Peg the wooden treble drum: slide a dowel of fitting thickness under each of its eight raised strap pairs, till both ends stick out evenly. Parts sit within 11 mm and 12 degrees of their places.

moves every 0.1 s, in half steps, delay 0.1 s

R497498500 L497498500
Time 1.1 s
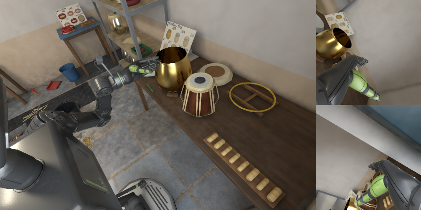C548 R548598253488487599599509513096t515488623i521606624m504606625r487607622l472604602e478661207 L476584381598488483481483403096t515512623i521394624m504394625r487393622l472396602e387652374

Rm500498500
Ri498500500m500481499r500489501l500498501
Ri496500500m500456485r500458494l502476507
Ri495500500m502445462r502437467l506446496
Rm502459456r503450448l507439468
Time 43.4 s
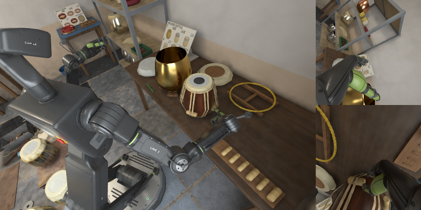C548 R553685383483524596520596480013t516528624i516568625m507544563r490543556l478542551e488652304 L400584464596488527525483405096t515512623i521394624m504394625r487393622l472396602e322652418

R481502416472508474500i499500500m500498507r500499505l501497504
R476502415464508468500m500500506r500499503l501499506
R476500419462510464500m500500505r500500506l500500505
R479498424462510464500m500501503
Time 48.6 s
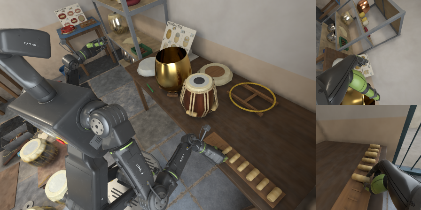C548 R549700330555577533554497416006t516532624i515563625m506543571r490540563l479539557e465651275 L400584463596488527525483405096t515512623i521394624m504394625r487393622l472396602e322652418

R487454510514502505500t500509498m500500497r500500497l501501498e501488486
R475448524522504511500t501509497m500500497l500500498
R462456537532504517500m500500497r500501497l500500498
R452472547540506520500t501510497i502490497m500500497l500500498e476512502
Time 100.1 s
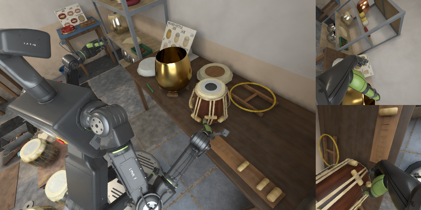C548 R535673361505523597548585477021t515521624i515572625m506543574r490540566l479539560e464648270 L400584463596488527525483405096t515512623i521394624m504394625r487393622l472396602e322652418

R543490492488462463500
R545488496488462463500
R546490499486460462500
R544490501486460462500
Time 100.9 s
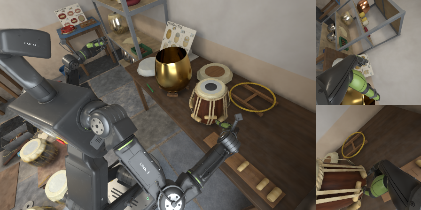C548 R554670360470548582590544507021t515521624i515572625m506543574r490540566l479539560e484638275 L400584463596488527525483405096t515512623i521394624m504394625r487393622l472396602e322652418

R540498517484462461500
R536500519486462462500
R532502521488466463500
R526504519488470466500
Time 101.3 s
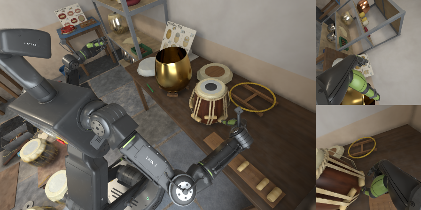C548 R562671363465566567593519530021t515521624i515572625m506543574r490540566l479539560e493636282 L400584463596488527525483405096t515512623i521394624m504394625r487393622l472396602e322652418

R518504519489474472500
R511504518491478476500
R502502517494482481500
R498502513495486486500
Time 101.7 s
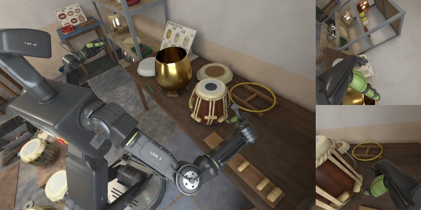C548 R566673367468577555589504546021t515521624i515572625m506543574r490540566l479539560e496635288 L400584464596488527525483405096t515512623i521394624m504394625r487393622l472396602e322652418

R496500509498492493500
R496500505500498497500
hold
hold
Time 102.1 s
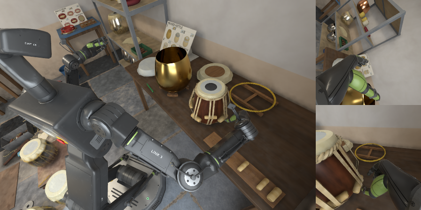C548 R566674369469579553587500550021t515521624i515572625m506543574r490540566l479539560e497635289 L400584464596488527525483405096t515512623i521394624m504394625r487393622l472396602e322652418

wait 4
R496494499
Re502492494
hold
hold
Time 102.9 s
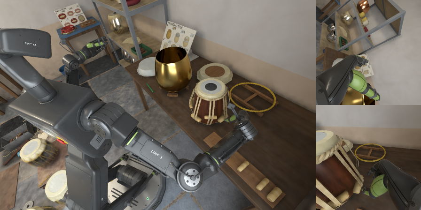C548 R566674369469579553587500550021t515521624i515572625m506543574r490540566l479539560e497634288 L400584464596488527525483405096t515512623i521394624m504394625r487393622l472396602e322652418

hold
R488502509
R481504518
R476506525
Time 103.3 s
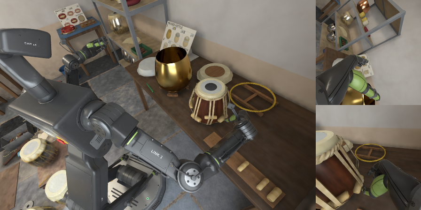C548 R565674370469579553587500550021t515521624i515572625m506543574r490540566l479539560e497635288 L400584464596488527525483405096t515512623i521394624m504394625r487393622l472396602e322652418

R476506525
R479506522
R484502515
R491500508
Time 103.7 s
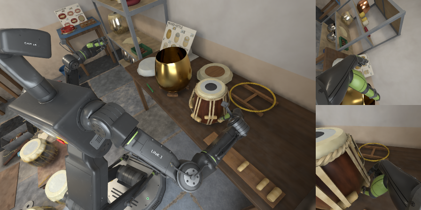C548 R560676375469579553587500550021t515521624i515572625m506543574r490540566l479539560e496636288 L400584464596488527525483405096t515512623i521394624m504394625r487393622l472396602e322652418

hold
R497498500
hold
Rt500505500i499497500
hold
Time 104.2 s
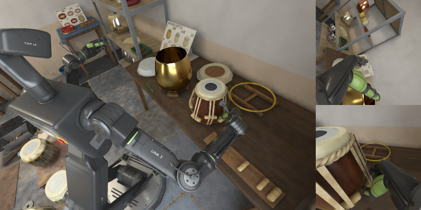C548 R560676376469579553587500550020t515522624i515572625m506543574r490540566l479539560e496636288 L400584464596488527525483405096t515512623i521394624m504394625r487393622l472396602e322652418

hold
Rt500504500i500497500
Rt500504500i500496500
Rt500504500
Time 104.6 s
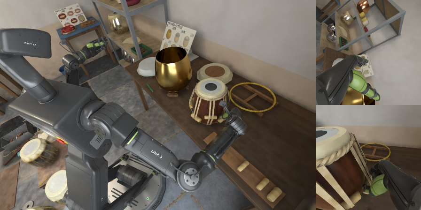C548 R560676376469579553587500550013t515528624i515569625m506543574r490540566l479539560e496636288 L400584464596488527525483405096t515512623i521394624m504394625r487393622l472396602e322652418

Rt500504500i500496500
Rt500503500i500501500
Rt500503500
Rt500504500i500501500
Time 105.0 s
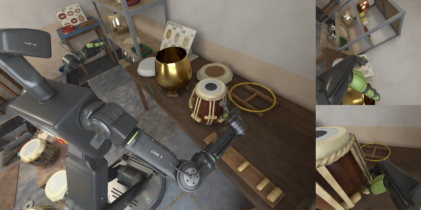C548 R560676376469579553587500550009t515532624i515568625m506543574r490540566l479539560e496636288 L400584464596488527525483405096t515512623i521394624m504394625r487393622l472396602e322652418

hold
Rt500504500i500501500
Rt500504500
hold
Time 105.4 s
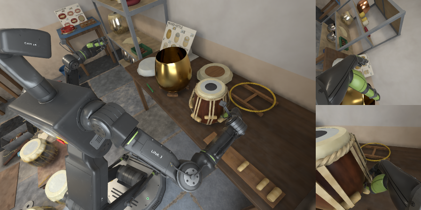C548 R560676376469579553587500550004t515537624i515569625m506544574r490540566l479539560e496636288 L400584464596488527525483405096t515512623i521394624m504394625r487393622l472396602e322652418

Rt500504500
Rt500504500
Rt500504500
Rt500502499i500498500
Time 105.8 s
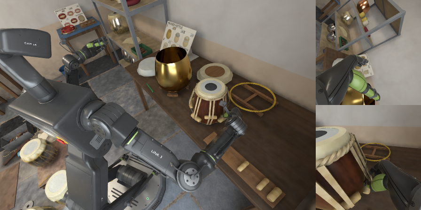C548 R560676376469579553587500550001t515540625i515569625m506544574r490540566l479539560e496636288 L400584464596488527525483405096t515512623i521394624m504394625r487393622l472396602e322652418

Rt501513495i502486497m500500498r500500498l500500498
Rt503525487i504474491m500500497r500500497l500500497
Rt503525487i504475490m500500497
R501494498500502497500t502523488m500500497r500500497l501500497
R500492493t502523487i502479491m500500497r500500497
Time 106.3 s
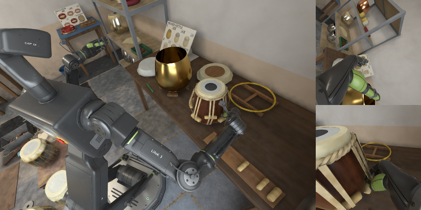C548 R559677376469579552587501550000t517548621i518559622m506544571r490540563l479539557e496637288 L400584464596488527525483405096t515512623i521394624m504394625r487393622l472396602e322652418

R490490487501508498500t503525485i502477489m500500497l501501498
R476488479502518501500i502476489m500500497r500500497l500500498
R457488470503526502500t503523487m500500497l500500498
R440490467504532501500t504521488m500500497r500501497l500500498
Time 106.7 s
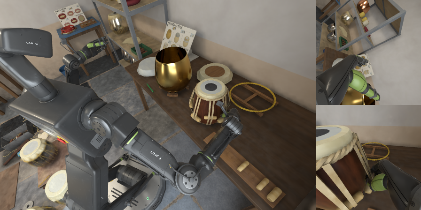C548 R556677375474579555590501543000t515551620i516560623m506544567r490540560l479540554e491637281 L400585464596489527525483405096t515512623i521394624m504394625r487393622l472396602e322652418

R424492471506540499500i505474488m500500497l500501498
R414492478507546500500
R407492490509548502500m500501498r499501499l500501499
R404492501510550500500l500501499
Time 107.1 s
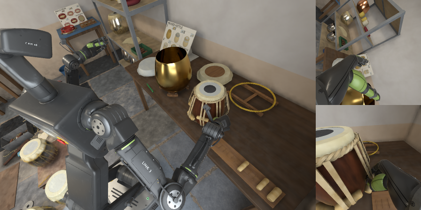C548 R543677368492577563599500513000t516551620i516561622m506544564r491541557l479540552e470650275 L400584463596488527525483405096t515512623i521394624m504394625r487393622l472396602e322652418

R405492514508550499500m500501499r499501499
R408492523508548499500
R412490534511544498500e387554578
R423490540511540496500t503523486i505474489r500502499e415532564
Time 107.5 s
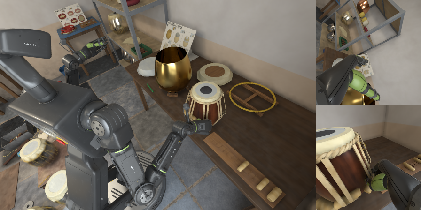C548 R525677369517575564597500475000t517550620i516561622m506545563r490542556l478541551e442666290 L400584463596488527525483405096t515512623i521394624m504394625r487393622l472396602e322652418

R433490542510536497500e438520556
R443488542508532496500e455514554
R456488539508526496500e472510544
R468488536509520494500e488508533
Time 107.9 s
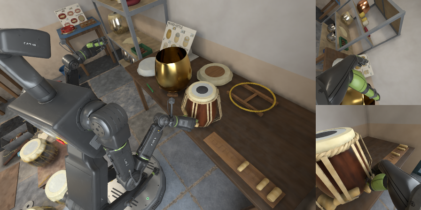C548 R513677375535573559586499449000t518550620i516561622m506545562r490543556l478541551e431669302 L400584463596488527525483405096t515512623i521394624m504394625r487393622l472396602e322652418

R487490530508510496500e511506518
R507492528e531504508
R522492531e549504504
R528492539e562504507
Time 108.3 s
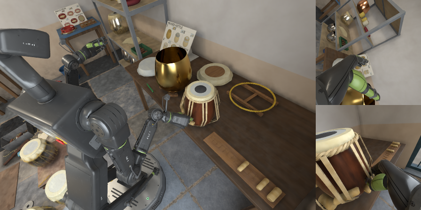C548 R511677378540572557581500442000t518550620i516561622m506545562r490543556l478541551e435670304 L399584463596488527525483405096t515512623i521394624m504394625r487393622l472396602e322652418

R536494545e569502512
R536494545e567498510
R533492542e563496512
R533494540e548496519
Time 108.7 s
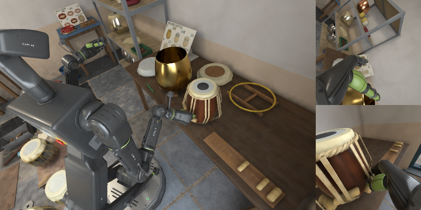C548 R516677384540572557582500442000t518549620i516559622m506545562r490543556l478541551e448670306 L399584463596488527525483405096t515512623i521394624m504394625r487393622l472396602e322652418

R530494537e532498521
R524494531
R511494516
R499492502504498495500
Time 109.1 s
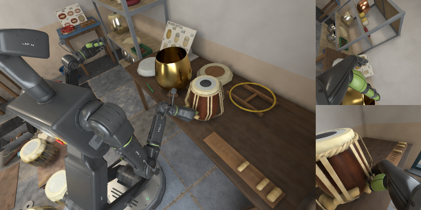C548 R520677389540571558582500443000t518548621i516559622m506545562r490543556l478541551e452670309 L399584463596488527525483405096t515512623i521394624m504394625r487393622l472396602e322652418

R497490498
hold
hold
hold
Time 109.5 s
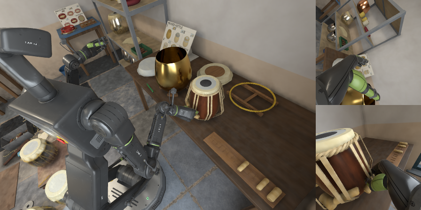C548 R520677389540571558582500443000t518548621i516559622m506545562r490543556l478541551e451670308 L400584464596489527525483405096t515512623i521394624m504394625r487393622l472396602e322652418

hold
hold
Rt500514494i502487496
R498490496t500501500i500499500
R499490494t500498500i500502500
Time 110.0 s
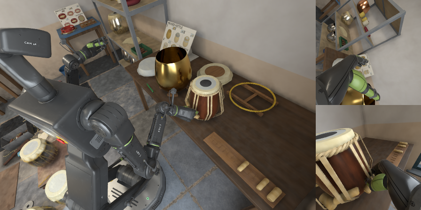C548 R520677388540571558582500443000t518547621i516559622m506545562r490543556l478541551e451670308 L400584464596488527525483405096t515512623i521394624m504394625r487393622l472396602e322652418

R499490492t500497499i500504500
R498492489t499485500i499512502m500500502r500499502l500499502
R500498487t498479501i499516503m500497504r500496504l501497503
R498500489499498502500t497477502i499512503m500500506r500499505l500498505
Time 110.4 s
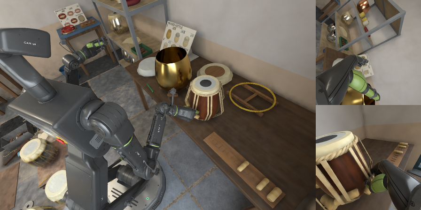C548 R520676387541570559582500443004t518537622i516567623m506545564r490543557l478541552e451670306 L399584464596488527525483405096t515512623i521394624m504394625r487393622l472396602e322652418

R499498492t498488501i500502501m500500506r500499503l500499503
R496496489500500500500t499497501i500496500m500500506r500501504l500500502
R489496484m500500505l501500502
R484494471t500502501m500500504r500501503
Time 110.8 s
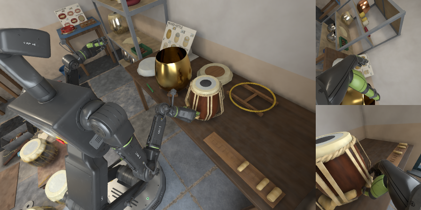C548 R519675385540570559583500444022t515521624i515573625m506543571r490541562l478539556e450669304 L400584464596488527525483405096t515512623i521394624m504394625r487393622l472396602e322652418

R484492455500502500500r500500502l501500502e486492459
R495492434500506500500l500500502e488486443
R514494415500508500500r500499501e488478429
R533498400501508498500r500499501e488468419
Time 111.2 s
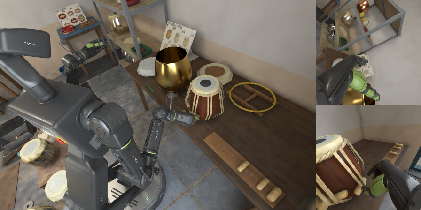C548 R517674374542570558581500442020t516522625i515572625m506543574r490541565l479539559e447666293 L399584464596488527525483405096t515512623i521394624m504394625r487393622l472396602e322652418

R547502390501508498500e489460414
R556504389500510500500e492456421
R558502389500512500500r500500501e493454430
R560504390501512498500e492458441
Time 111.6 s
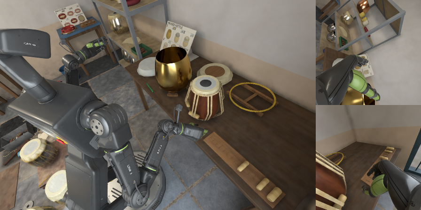C548 R528674351546569556578500437020t516522625i515572625m506543574r490540566l478539559e445657275 L399584463596488527525483405096t515512623i521394624m504394625r487393622l472396602e322652418

R560506390501514498500e491460448
R558504389500516497500e492464457
R558502389500516497500e495466464
R557504390500514500500e498470469
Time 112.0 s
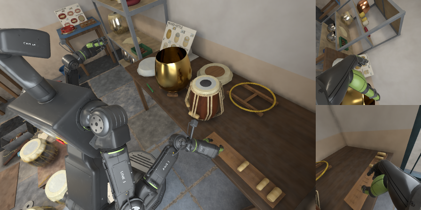C548 R541676327552568551571499429020t516522625i515572625m506543574r490540566l478539559e444649265 L399584463596488527525483405096t515512623i521394624m504394625r487393622l472396602e322652418

R556504392500514500500e505470474
R557504390500514497500e508472476
R557504390500514497500e514472478
R558506393501512498500e520472480
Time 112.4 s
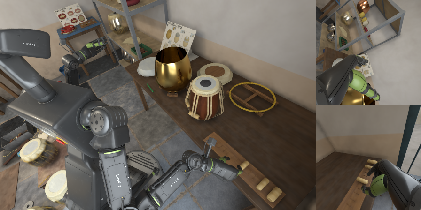C548 R554677303557568547564500423020t516522625i515572625m506543574r490540566l478539559e445642260 L400584463596488527525483405096t515512623i521394624m504394625r487393622l472396602e322652418

R558506393500512500500e525474484
R555510404498510499500e527480490
R548516419498508499500e531486496
R543524440500508500500e531496506
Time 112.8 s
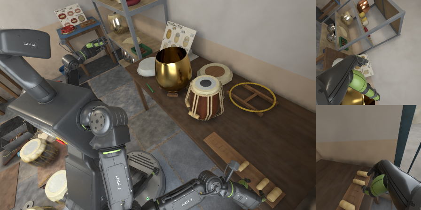C548 R566679282560567543558500419020t516522625i515572625m506543574r490540566l478539559e451637257 L400584463596488527525483405096t515512623i521394624m504394625r487393622l472396602e322652418

R536528459500506500500e530508513
R526530479498504499500e522514517
R514526495498504499500e515518516
R506514502
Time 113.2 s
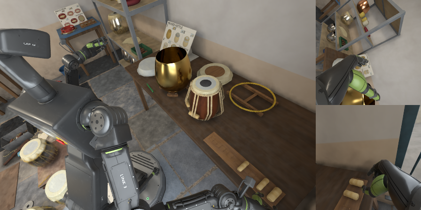C548 R574686273562567541555500416020t516522625i515572625m506543574r490540566l478539559e456639260 L400584463596488527525483405096t515512623i521394624m504394625r487393622l472396602e322652418

hold
hold
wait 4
R500498503
hold
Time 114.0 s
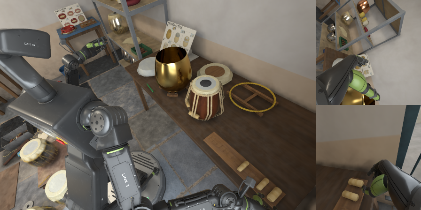C548 R574687274563567540554499416020t516522625i515572625m506543574r490540566l478539559e457640260 L400584463596488527525483405096t515512623i521394624m504394625r487393622l472396602e322652418

hold
hold
R510506510t500503499
R521516516t500508498i501495499m500500498r500500498l501500499
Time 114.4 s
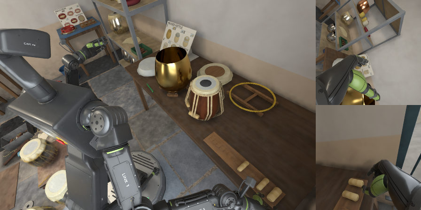C548 R575688274563567540554499416020t516523624i515572625m506543574r490540566l478539559e458640261 L400584463596488527525483405096t515512623i521394624m504394625r487393622l472396602e322652418

R526528519t500502499i500499500m499500500r500500499l501500500
R524534518t500505499i500496499m500500499r500500499l500500499
R521534516t499496501i499503501m500500501r500500501l500500501
R515530514500500500500t500501500i500498500
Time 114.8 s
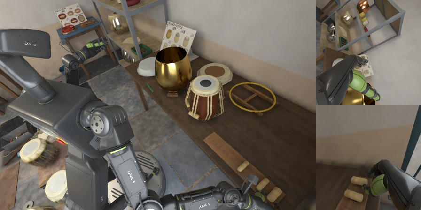C548 R581695278563567540554500416014t515528623i515569624m506543573r490540565l479539559e463645267 L400584463596488527525483405096t515512623i521394624m504394625r487393622l472396602e322652418

R510522510t500495501i500501501
R508514509
R504506505t500497501
hold
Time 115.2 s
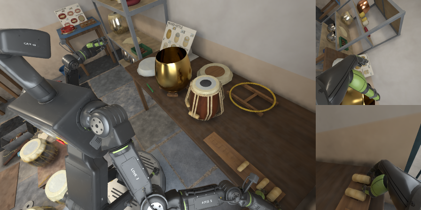C548 R583699279563567540554500416019t515523624i515571625m506543574r490540566l479539560e466647271 L400584463596488527525483405096t515512623i521394624m504394625r487393622l472396602e322652418

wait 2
Rt500506500i500495500
hold
Rt500506500i500498500
R499498502t500505500i500501500
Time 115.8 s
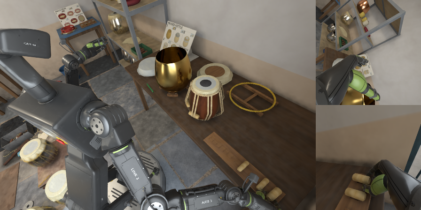C548 R583699279563567540554500416013t515528625i515568626m506543574r490540566l479539560e466647271 L400584463596488527525483405096t515512623i521394624m504394625r487393622l472396602e322652418

Rt500505499i500494499
Rt501511496i502484496m500500498r500500497l500501498
Rt502518493i503477492m500500497l501500497
Rt502520493i503478492m500500497r500500497l501500497
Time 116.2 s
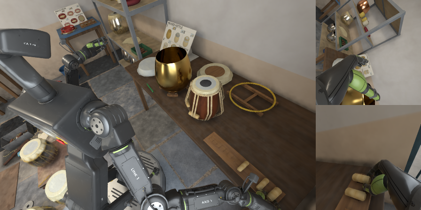C548 R583699279563567540554500416010t515530624i516566625m506543572r490540564l479539558e466647271 L400584463596488527525483405096t515512623i521394624m504394625r487393622l472396602e322652418

R499486502502500501500m500500497r500500497l501501497
R498466506505500504500t502521493m500500497r500500497l501500498
R491448518510498510500i503480493m500500497r500500497l500500498e508450456
R482440541518496519500m500500497r500500497l500500498
